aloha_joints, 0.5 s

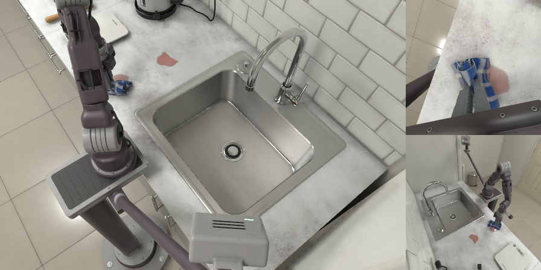R joints -58 31 20 128 -25 25 152, 244 302 202, 0 0 -100, 81 59 0, 6. Camera 63 -467 1094, 31 39 -87, 80 -60 1
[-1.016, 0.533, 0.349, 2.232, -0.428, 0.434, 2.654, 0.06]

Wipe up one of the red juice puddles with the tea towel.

[-0.917, 0.643, 0.384, 1.995, -0.427, 0.575, 2.535, 0.04]
